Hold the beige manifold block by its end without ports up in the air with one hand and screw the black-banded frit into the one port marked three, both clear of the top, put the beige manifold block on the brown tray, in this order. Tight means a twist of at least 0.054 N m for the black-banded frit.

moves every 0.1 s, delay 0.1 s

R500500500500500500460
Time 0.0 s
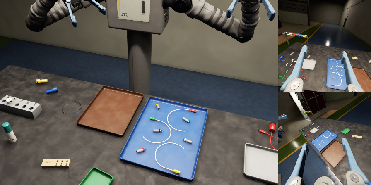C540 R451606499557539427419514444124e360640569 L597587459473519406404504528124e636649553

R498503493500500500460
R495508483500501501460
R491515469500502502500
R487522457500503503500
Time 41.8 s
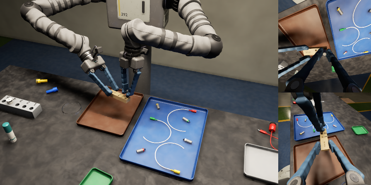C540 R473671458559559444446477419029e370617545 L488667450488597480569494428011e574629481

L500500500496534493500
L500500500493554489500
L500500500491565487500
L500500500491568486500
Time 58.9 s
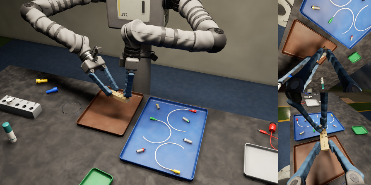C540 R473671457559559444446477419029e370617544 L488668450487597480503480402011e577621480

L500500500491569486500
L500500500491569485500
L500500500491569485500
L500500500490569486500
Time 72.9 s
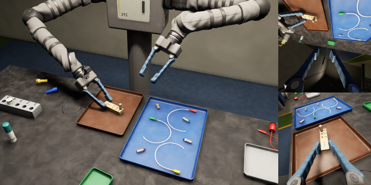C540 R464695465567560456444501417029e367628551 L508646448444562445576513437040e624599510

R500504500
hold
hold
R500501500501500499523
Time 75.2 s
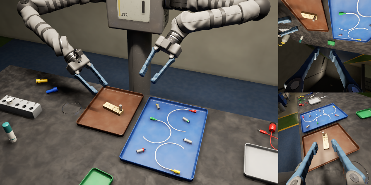C540 R457677469567560456444501417052e360619559 L508646448444562445576513437040e624599510

done
